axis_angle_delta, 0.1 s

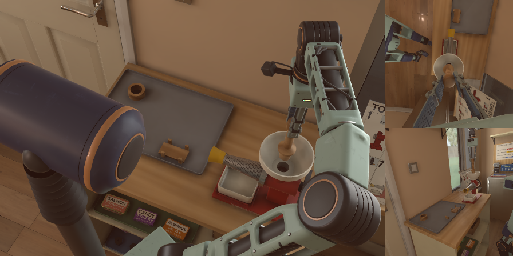R 465 103 405, 0 0 -100, 71 71 0, 30. Base. Camera -144 -233 1346, 37 43 -83, 75 -66 0

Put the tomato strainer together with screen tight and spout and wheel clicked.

position: 0.1 -0.1 -1.0; rotation: -0.06 -0.99 -0.11 0.3; gripper: 0.0
base: 0.0 0.0 0.0
